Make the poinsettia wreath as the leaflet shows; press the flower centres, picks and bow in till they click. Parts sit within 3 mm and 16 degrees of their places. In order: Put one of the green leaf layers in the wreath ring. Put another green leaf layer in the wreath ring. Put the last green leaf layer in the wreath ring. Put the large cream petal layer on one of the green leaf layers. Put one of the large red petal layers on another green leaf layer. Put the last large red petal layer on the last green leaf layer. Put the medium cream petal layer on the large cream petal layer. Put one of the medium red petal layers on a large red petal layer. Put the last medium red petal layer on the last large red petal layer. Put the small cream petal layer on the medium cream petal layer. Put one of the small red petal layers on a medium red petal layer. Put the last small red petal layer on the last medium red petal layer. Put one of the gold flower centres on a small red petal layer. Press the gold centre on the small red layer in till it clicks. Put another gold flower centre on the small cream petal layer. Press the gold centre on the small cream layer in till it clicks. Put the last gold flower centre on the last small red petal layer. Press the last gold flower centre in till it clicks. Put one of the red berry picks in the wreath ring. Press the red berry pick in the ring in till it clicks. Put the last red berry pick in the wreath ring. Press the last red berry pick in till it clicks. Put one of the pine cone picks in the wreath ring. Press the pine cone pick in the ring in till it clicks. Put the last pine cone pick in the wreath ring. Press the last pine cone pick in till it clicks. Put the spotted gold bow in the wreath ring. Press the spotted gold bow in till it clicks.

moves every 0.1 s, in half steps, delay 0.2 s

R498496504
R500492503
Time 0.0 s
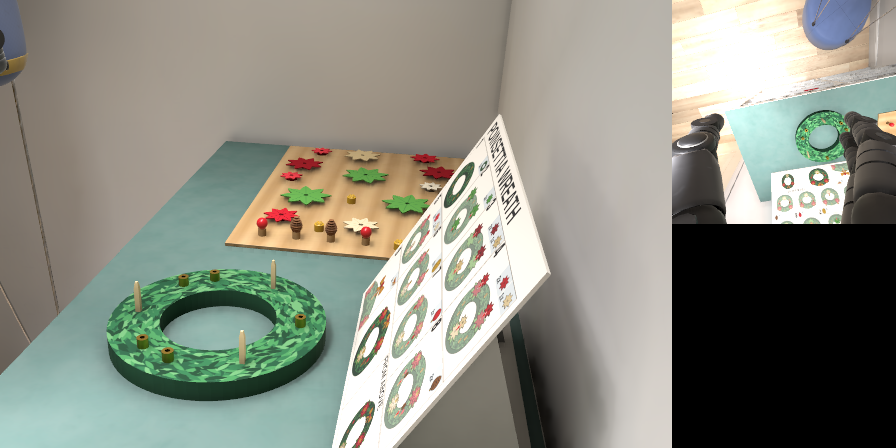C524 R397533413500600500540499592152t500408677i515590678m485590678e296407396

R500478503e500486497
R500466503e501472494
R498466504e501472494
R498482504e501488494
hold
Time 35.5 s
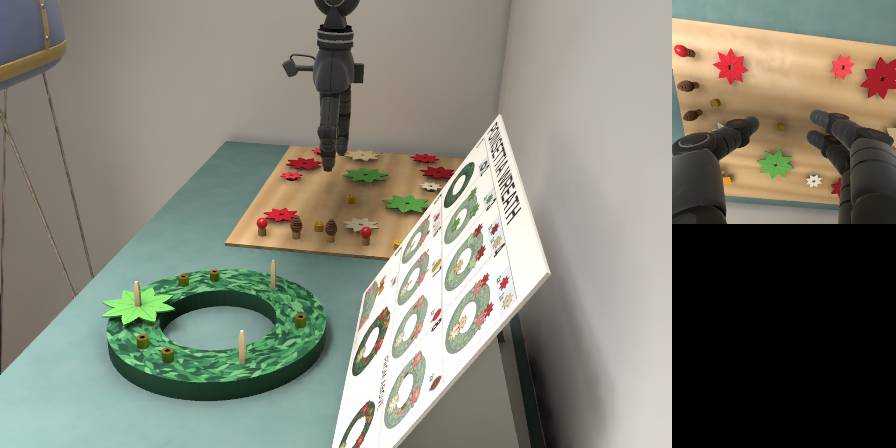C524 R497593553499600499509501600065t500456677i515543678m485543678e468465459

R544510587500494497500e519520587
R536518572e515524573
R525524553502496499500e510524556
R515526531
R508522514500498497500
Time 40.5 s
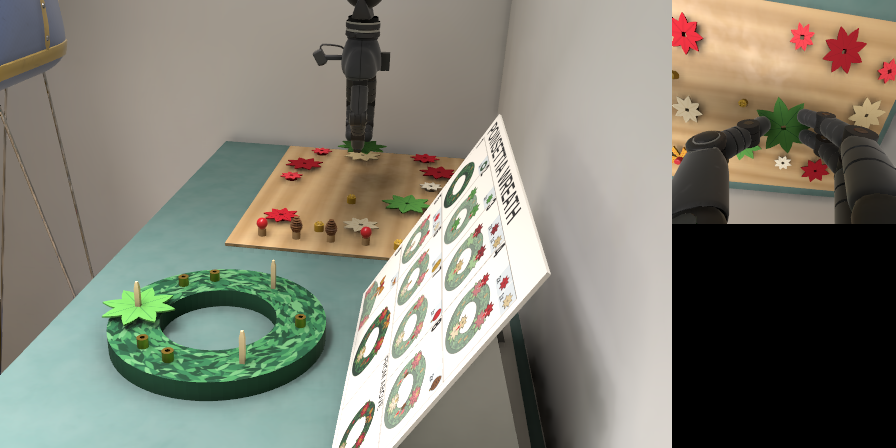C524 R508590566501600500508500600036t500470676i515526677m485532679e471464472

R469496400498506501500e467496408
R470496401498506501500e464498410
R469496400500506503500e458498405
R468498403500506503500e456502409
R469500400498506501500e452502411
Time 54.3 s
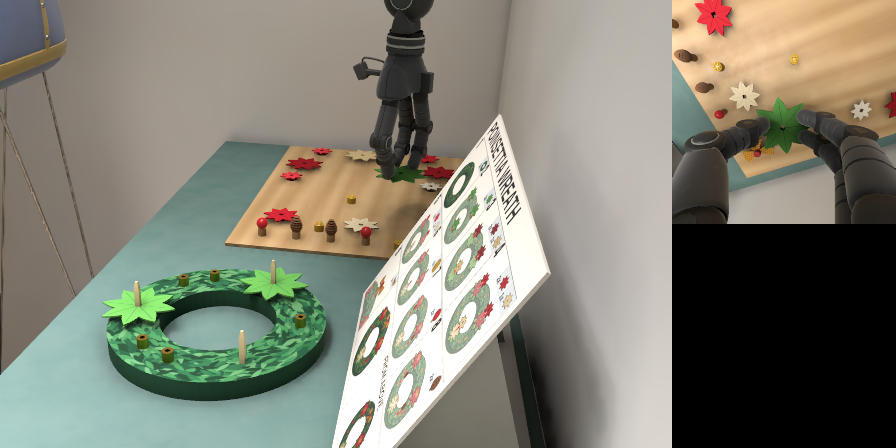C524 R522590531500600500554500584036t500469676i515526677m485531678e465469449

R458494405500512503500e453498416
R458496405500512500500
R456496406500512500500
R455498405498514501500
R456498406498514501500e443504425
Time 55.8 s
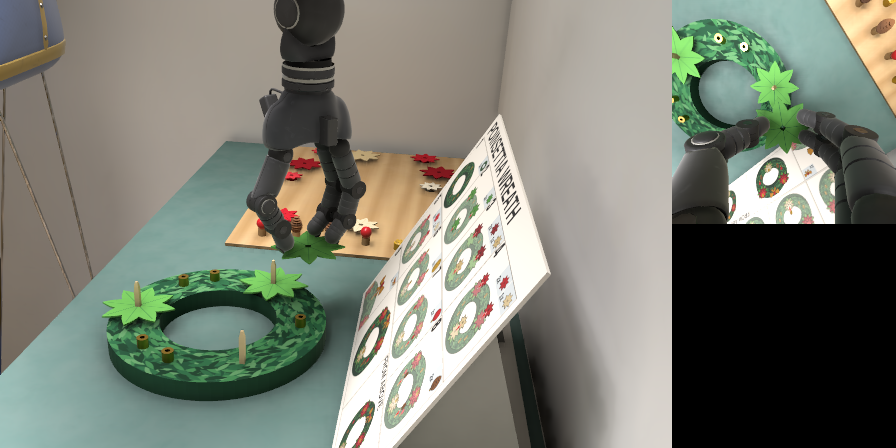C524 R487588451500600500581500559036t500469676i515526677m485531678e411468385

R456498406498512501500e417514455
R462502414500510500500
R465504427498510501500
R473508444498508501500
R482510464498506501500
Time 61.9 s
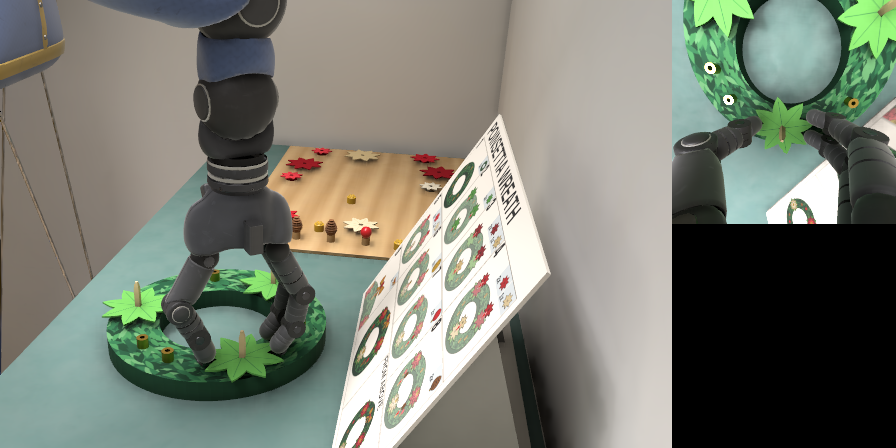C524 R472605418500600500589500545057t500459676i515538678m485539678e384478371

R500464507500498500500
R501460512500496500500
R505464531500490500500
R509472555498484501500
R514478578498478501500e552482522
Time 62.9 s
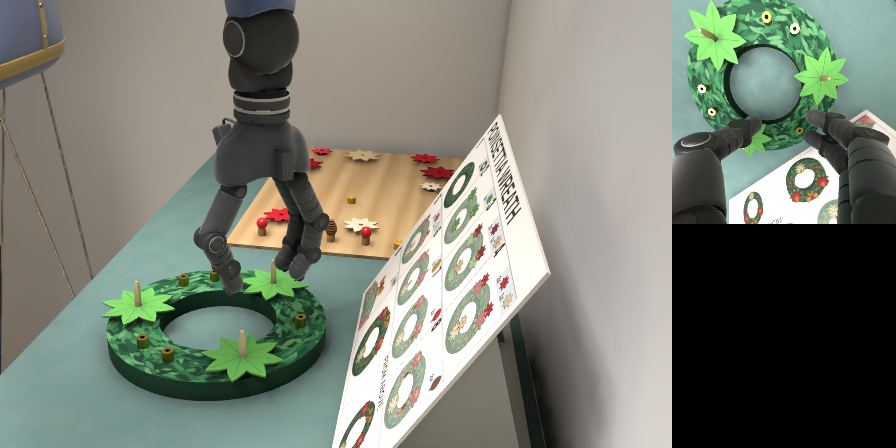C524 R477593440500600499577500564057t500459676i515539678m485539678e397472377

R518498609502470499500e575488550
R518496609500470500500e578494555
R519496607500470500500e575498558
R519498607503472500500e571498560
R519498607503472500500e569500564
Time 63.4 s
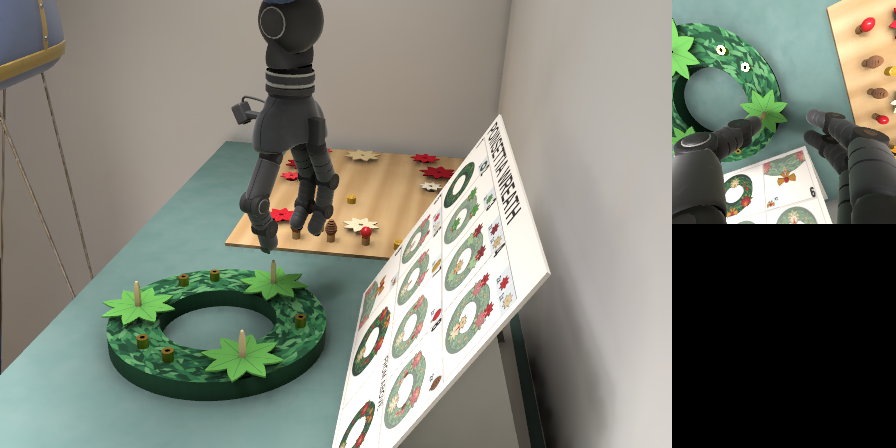C524 R483593470500600499555501584057t500459676i515539678m485539678e420469391

R519496607502470499500e568500569
R519498607500470500500e567502570
R520496608502470499500e565500579
R520496608502472499500e561500579
R519496607502472499500e556502580
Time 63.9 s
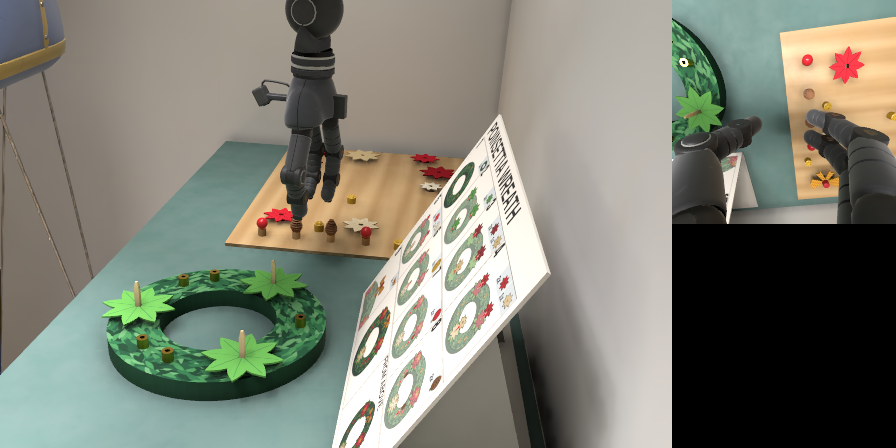C524 R489593499499600500529500596057t500459676i515539678m485539678e441468411

R519496607502470499500e553500582
R517498608500470500500e552502588
R519498607499472498500e549502590
R518498609502470499500e544506591
R518496609502470499500e539502590
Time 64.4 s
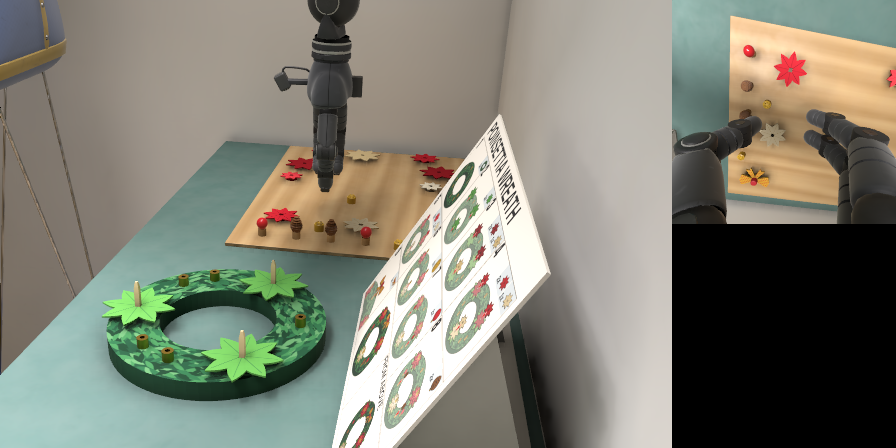C524 R495593528499600500501500600057t500459676i515539678m485539678e458467435

R519496607502472499500e534500591
R519496607500470497500
R519498607499470498500
R519498607500472500500
R519498607502470499500e520502601
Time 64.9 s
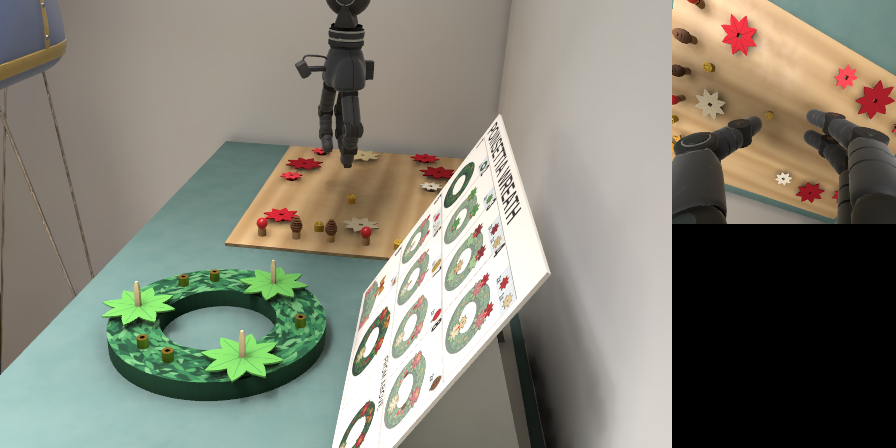C524 R501593557500600500473500596057t500459676i515539678m485539678e469466462

R519498607502470499500e515498602
R518500609502470499500e512502607
R519504607500472497500
R518508605500472497500
R516514592502474499500
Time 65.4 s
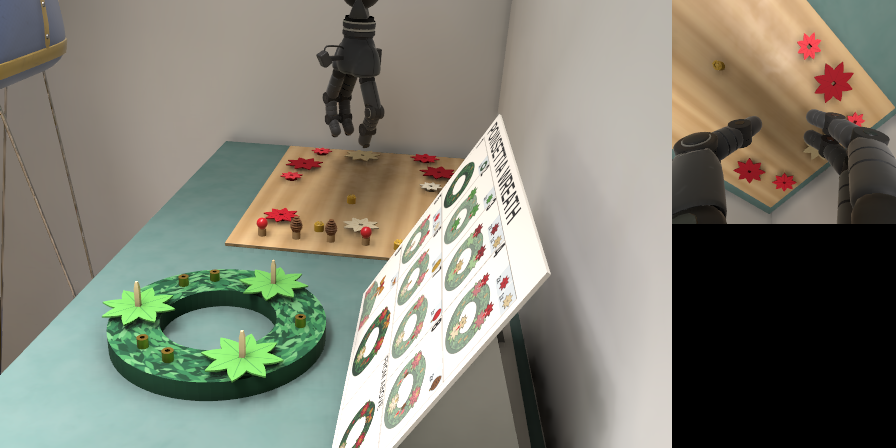C524 R507593586499600500447500585057t500459676i515539678m485539678e475466492

R512522577502478499500
R508526550500484497500
R502526528500488497500
R500520510e499512520
R498514501502498499500
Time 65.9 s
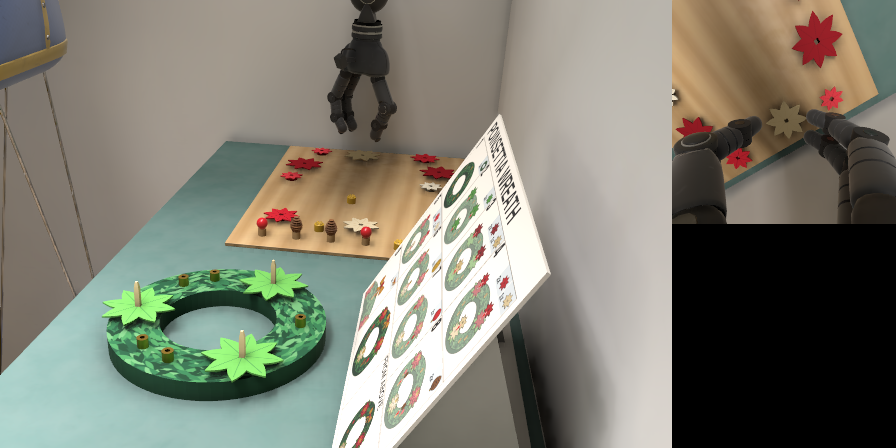C524 R512598609499600500430500571057t500459676i515539678m485539678e475471515

R498508501
R497506500
hold
hold
R498498501
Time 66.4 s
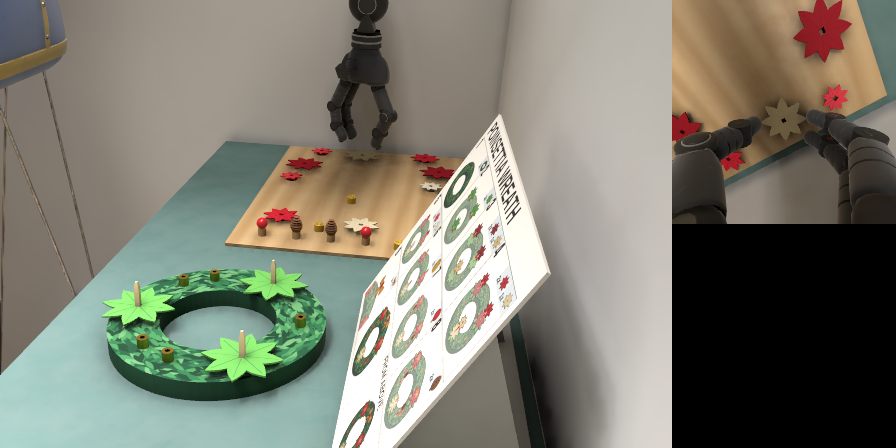C524 R512603610500600500427500569057t500459676i515539678m485539678e475472518

hold
hold
hold
hold
R497500500
hold
R497498500
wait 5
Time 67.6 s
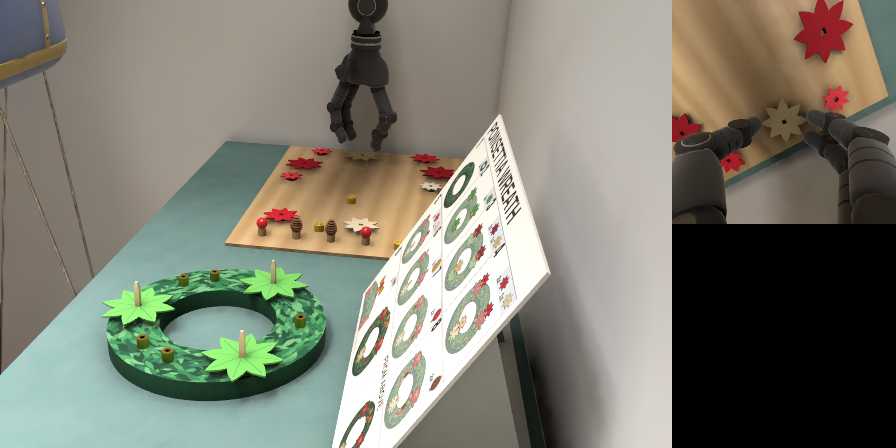C524 R512603610500600500427500569057t500459676i515539678m485539678e475473517

R498512504
R500526507
R500528507500498500500
R500520503
R497514502
R496506501
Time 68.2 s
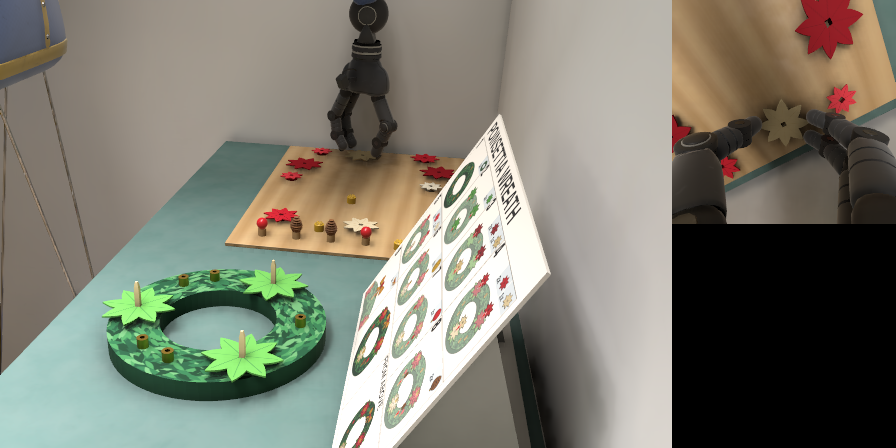C524 R512608611500600500427500568057t500459676i515539678m485539678e475476519

hold
R498498501
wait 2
Rt500503500i500496500m500496500
Rt500511500i500488500m500488500
Rt500511500m500488500
Rt500511500i500488500m500488500
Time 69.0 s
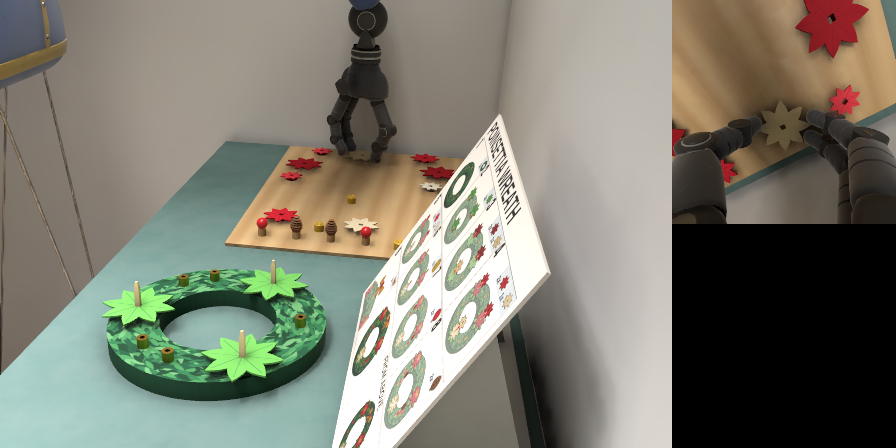C524 R512610611500600500427500568056t500460676i515538678m485538678e475478519

Rt500501500i500498500m500499500
Rt500503499i500498499m500496499
Rt500505499i500497499m500495499
Rt500506499i500495499m500494499
Rt500507499m500493499
Ri500497499
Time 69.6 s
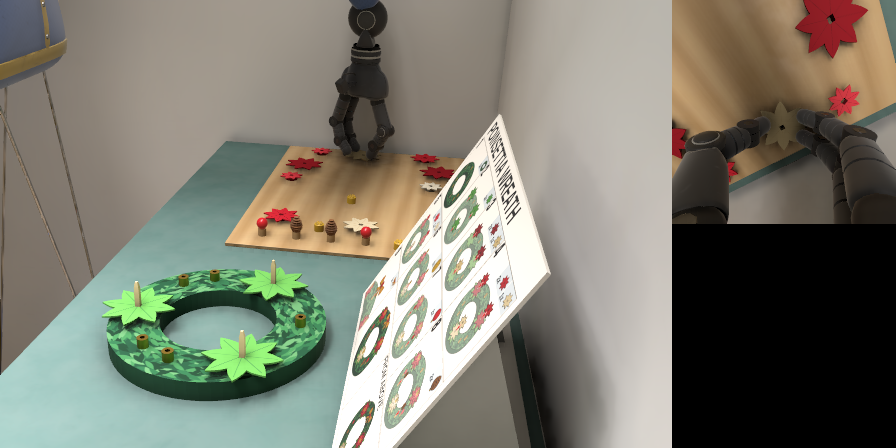C524 R512610611500600500427500568033t500471676i515525677m485528678e475478519

Rt500506498
Rt500506498
R498498501
R497490500
R497478500
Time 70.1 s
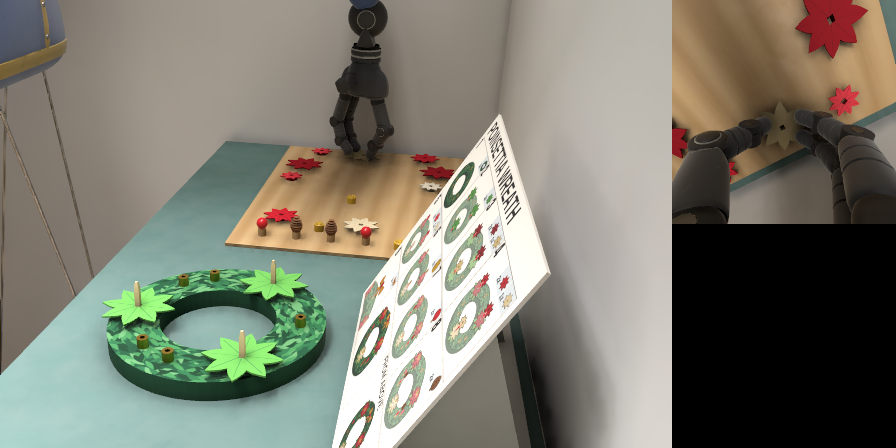C524 R512609611500600500427500568029t500473676i515522677m485527678e475477519

R496462498
R492446489
R488436476e498454470
R481436455
R471444437498498501500
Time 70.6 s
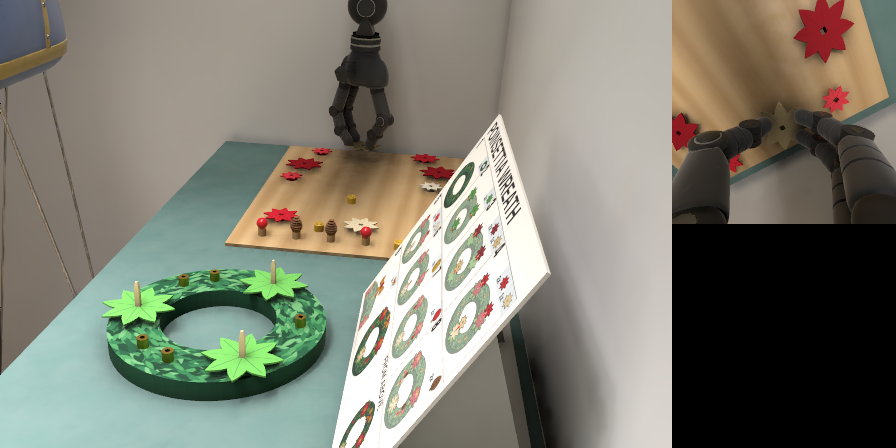C524 R511602610500600500427500568028t500473676i515522677m485527678e475472516

R465458419
R461472410
R457484403e493482403
R455490405498498501500e489484405
R457494403e487490404
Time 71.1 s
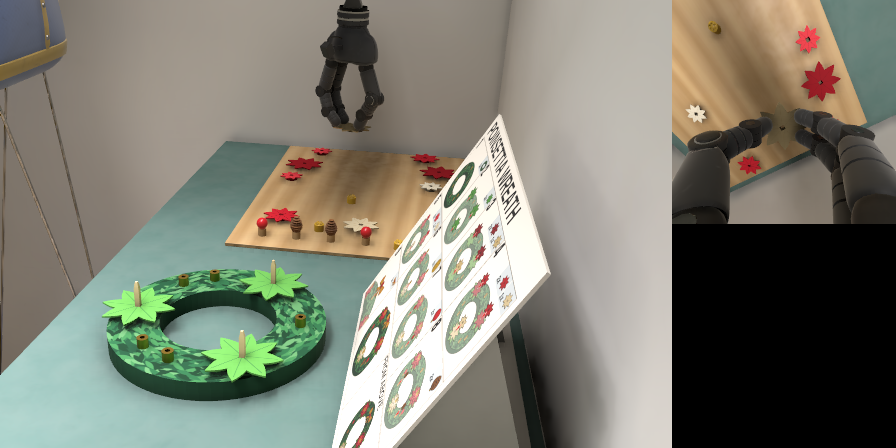C524 R504589592501600500426500568028t500473676i515522677m485527678e474461495

R455498405500498503500e484494404
R455500405e479494405
R457500403e476496407
R457500403498498501500e473498409
R457496403e468496405
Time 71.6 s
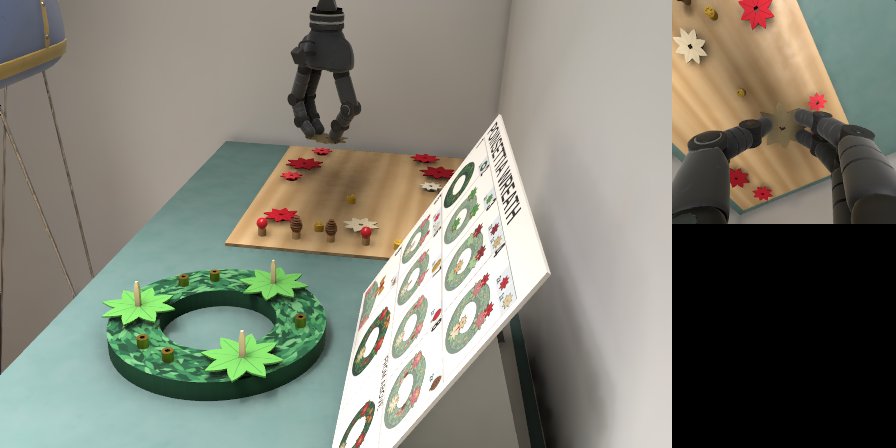C524 R491588565501600501425500566028t500473676i515522677m485527678e469457469

R455498405e463494406
R455498405
R456498406498498501500
R458498405
R457498403e446498409
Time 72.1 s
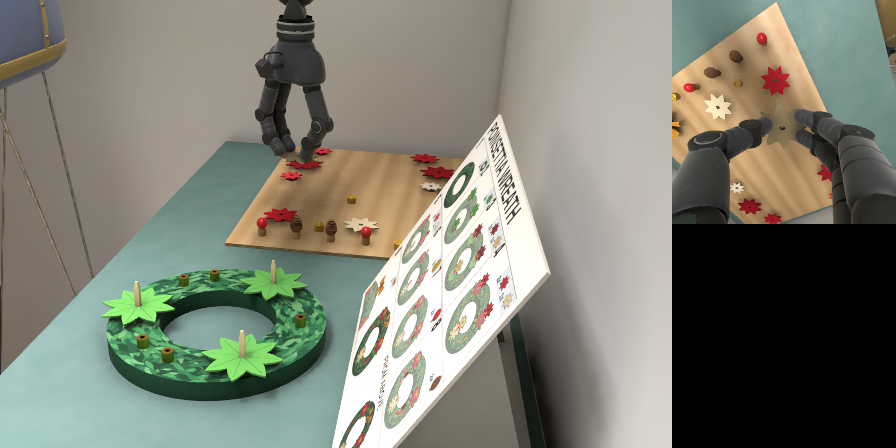C524 R479588538501600500425500566028t500473676i515522677m485527678e459455442

R457498403498498501500e440496408
R456496406e436502408
R456498406e430504407
R456498406e425504411
R456498406498498501500e419506413
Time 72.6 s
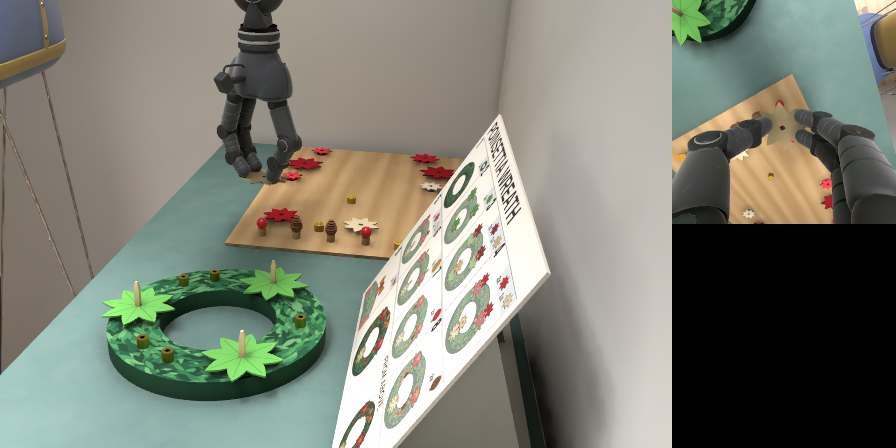C524 R468588511501600500424500564028t500473676i515522677m485527678e443455417

R456498406e413510415
R456498406498498501500e407514416
R458496405e401518418
R458496405e394516423
R459498407e389520426
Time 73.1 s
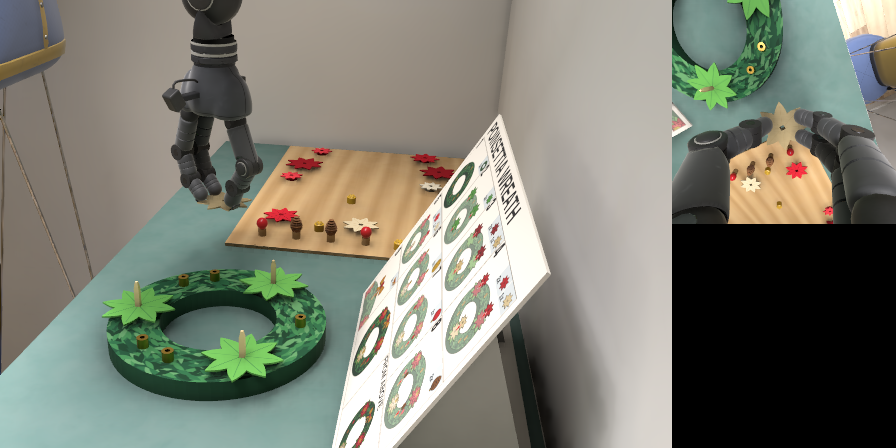C524 R456588484500600501423500563028t500473676i515522677m485527678e419456393

R456500406498498501500e386528431
R456498406e384530440
R457502411e383532445
R464504420e397534458
R468504434
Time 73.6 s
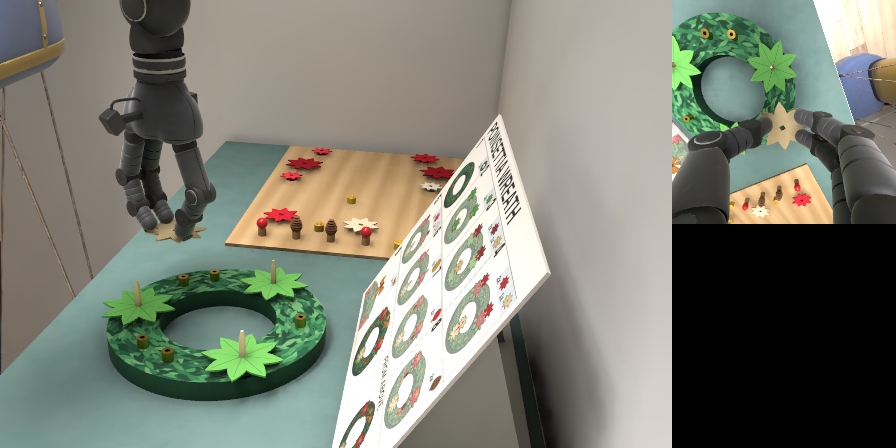C524 R444588457500600501422500562028t500473676i515522677m485527678e388462374

R479506453497498500500
R485512472
R494512487
R498508497e494516499
R498504501498500501500e495516496
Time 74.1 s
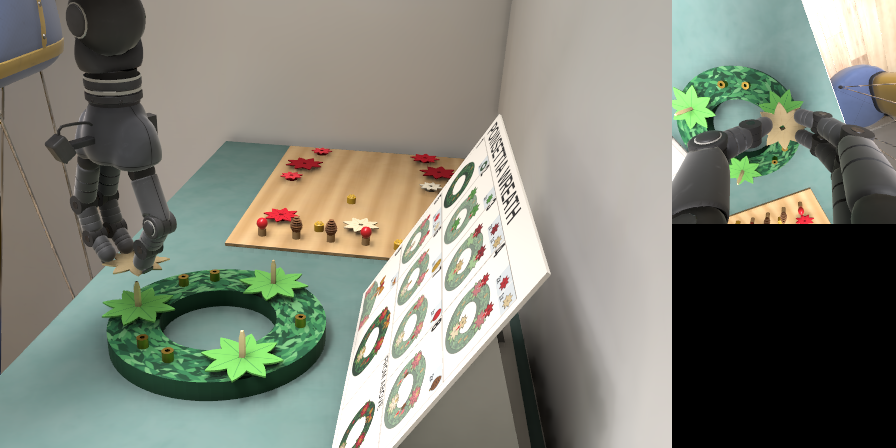C524 R436591441500600501421500562028t500473676i515522677m485527678e367470366

R497502502e492520496
R498500504e492514496
R500500503e497506500
R500498503
hold
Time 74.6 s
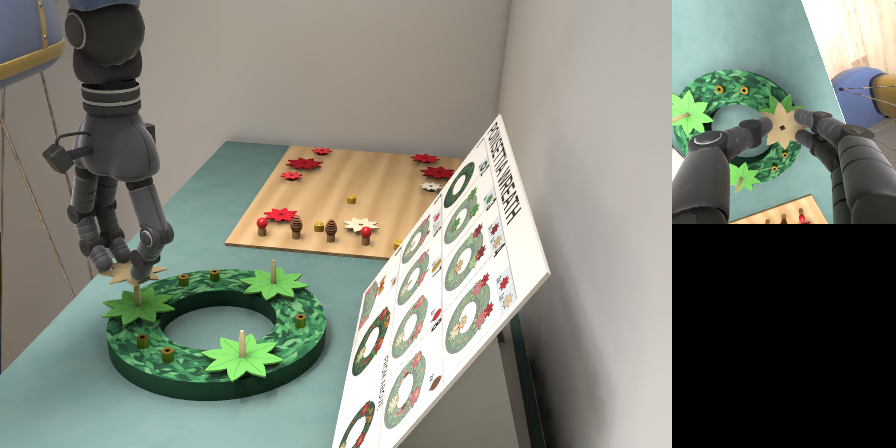C524 R436593440500600500421500562028t500473676i515522677m485527678e367473366

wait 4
R498496504
hold
R500496503
hold
hold
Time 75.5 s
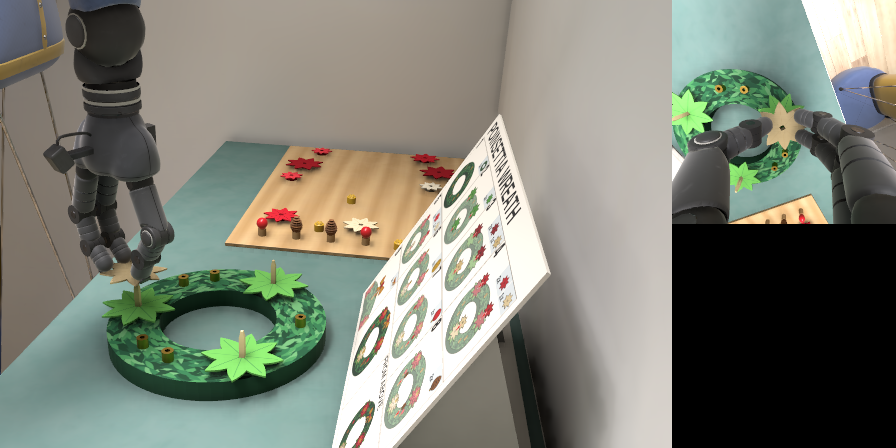C524 R436593440500600500421500562028t500473676i515522677m485527678e367473366

hold
R498498504
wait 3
R500498503
R500502503500502500500
R500504503500504500500
R500504503
R500506503
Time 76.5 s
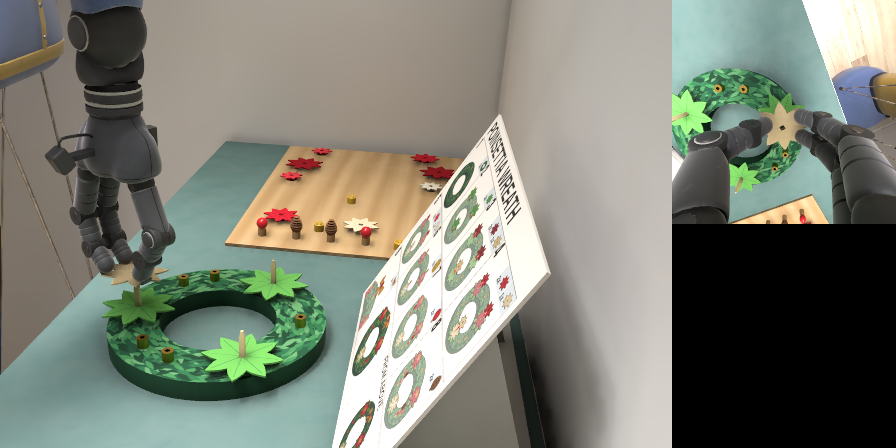C524 R436594440500600500422500563028t500473676i515522677m485527678e368473366

R500506503
R497506502
R497508502
R497508502
R497506502
